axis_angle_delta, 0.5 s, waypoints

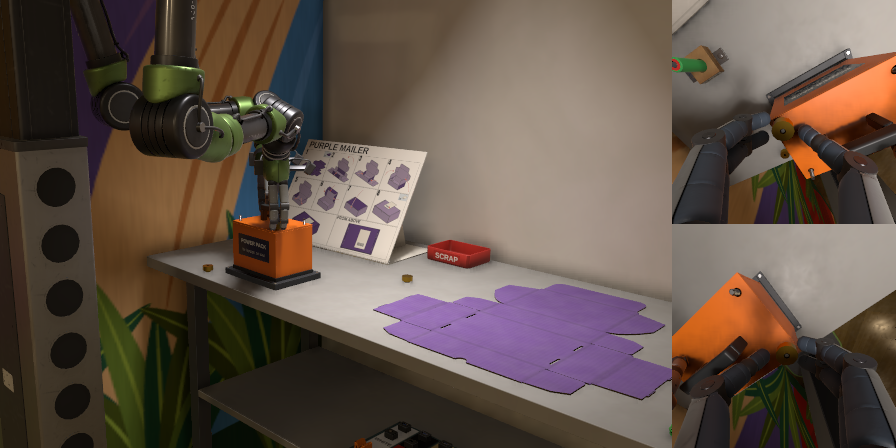R 384 -63 947, 0 0 -100, -53 -85 0, 30, tips 0 -24 146, 12 23 146, -12 23 146. L 462 63 945, 0 0 -100, -56 -83 0, 31, tips 0 24 146, 12 -23 147, -12 -23 147. Base. Camera -584 -1236 1285, 68 70 -22, 72 -70 1

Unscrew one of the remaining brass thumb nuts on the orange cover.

right position: 0.0 0.0 -0.1; rotation: 0.07 0.03 1.00 0.3; gripper: 2.2; thumb: 0.0 0.5 0.0; index: 0.0 -0.4 0.0; middle: 0.0 -0.5 0.0
left position: -0.1 -0.1 0.0; gripper: 2.1; thumb: 0.0 -0.5 0.0; index: 0.0 0.5 0.0; middle: 0.0 0.4 0.0
base: 0.0 0.0 0.0
